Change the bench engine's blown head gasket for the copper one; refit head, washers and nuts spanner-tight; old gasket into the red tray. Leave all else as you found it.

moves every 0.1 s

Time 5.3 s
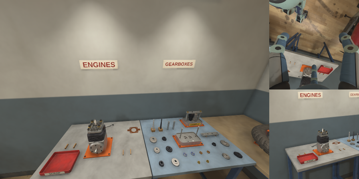C520 R471609251501600500400501505142t500418647i571541647m429541647e553521242 E503520

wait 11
B501501500
B503504501
B505508503
B508512504
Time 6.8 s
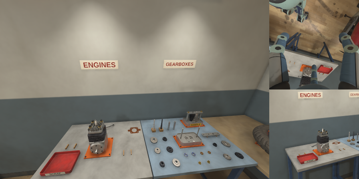C520 R471609251501600500400501505142t500418647i571541647m429541647e553522242 E503520

B511515504
B514519505
B517522507
B519526508
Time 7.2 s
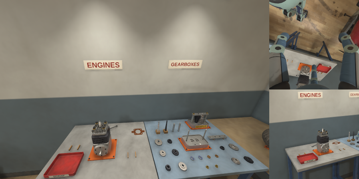C520 R471609251501600500400501505142t500418647i571541647m429541647e553522242 E503520

B520528509
B522531510
B524533510
B525535510
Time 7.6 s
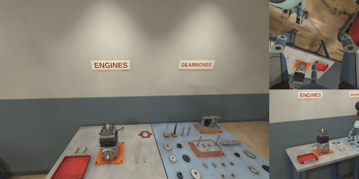C520 R471609251501600500400501505142t500418647i571541647m429541647e551522243 E503520

B526537511
B527538512
B527538512
B527539512
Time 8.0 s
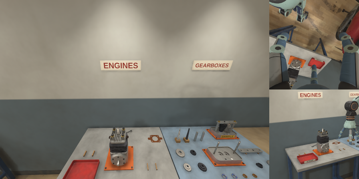C520 R471609251501600500400501505142t500418647i571541647m429541647e551521243 E503520

B527538511
B528539512
B527538512
B526536511
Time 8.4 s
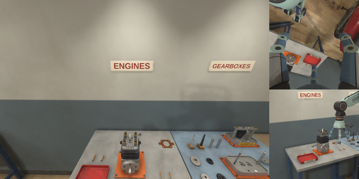C520 R471609251501600500400501505142t500418647i571541647m429541647e553521241 E503520

B525535510
B524533510
B522530509
B520528509
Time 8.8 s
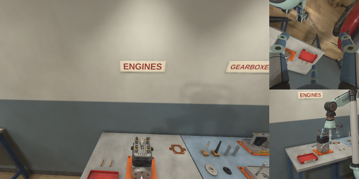C520 R471609251501600500400501505142t500418647i571541647m429541647e552521243 E503520

B518525508
B516522507
B514519506
B510515504
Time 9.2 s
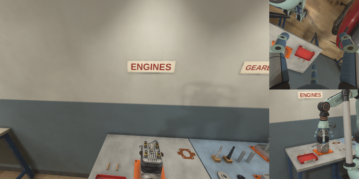C520 R471609251501600499400501505142t500418647i571541647m429541647e553521241 E503520

B508511503
B505507502
hold
hold
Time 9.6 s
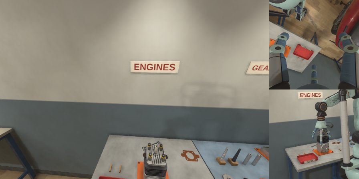C520 R471609251501600499400501505142t500418647i571541647m429541647e553521241 E503520

hold
hold
hold
hold
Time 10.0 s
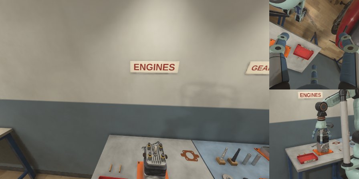C520 R471609251501600500400501505142t500418647i571541647m429541647e553521241 E503520

hold
R500499500
R500493501e500493500
R500485501e500483499
R500478501e500476499
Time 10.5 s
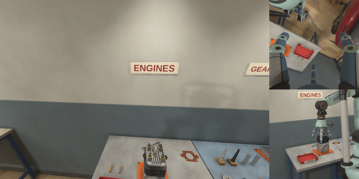C520 R471608252501600500400501505142t500418647i571541647m429541647e553520242 E503520

R500476501e500475498
R500477501e499476498
R500482500e498476498
R500491499e497482499
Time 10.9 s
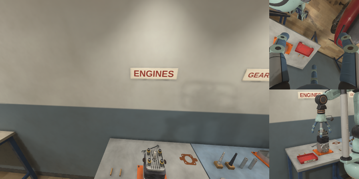C520 R471609252501600500400501505142t500418647i571541647m429541647e553521242 E503520

R500498498
hold
hold
hold
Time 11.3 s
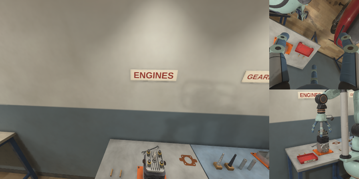C520 R471611252501600499400501505142t500418647i571541647m429541647e552521241 E503520

R500499502
hold
hold
hold
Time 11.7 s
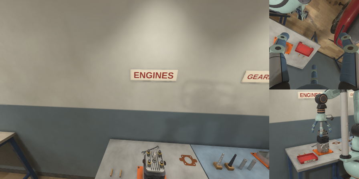C520 R471610252501600499400501505142t500418647i571541647m429541647e552521241 E503520

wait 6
Rt500501500i499499500m501499500
Rt500503500i495497501m505497501
Rt500521506i480488506m520488506
Rt500530507i480488505m520488505
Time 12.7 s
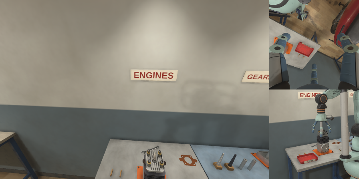C520 R471610252501600500400501505132t500425648i564537649m436537649e552521241 E503520

Rt500530506i479488504m521488504
Rt500530501i479488501m521488501
Rt500522499i479489499m521489499
Rt500516498i480489498m520489498
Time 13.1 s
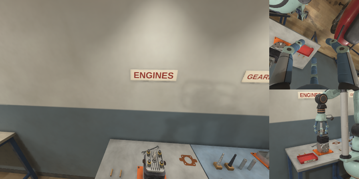C520 R471610252501600500400501505065t500464654i537521652m463521652e552521241 E503520

Rt500512496i482490496m518490496
Rt500512494i486492495m514492495
Rt500509495
Ri496497498m504497498
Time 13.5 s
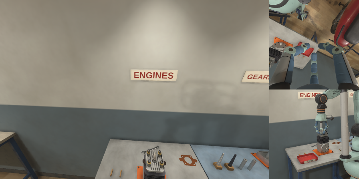C520 R471610252501600500400501505026t500479648i518511647m482511647e552521241 E503520

hold
R501500501
R506500508
R512500517
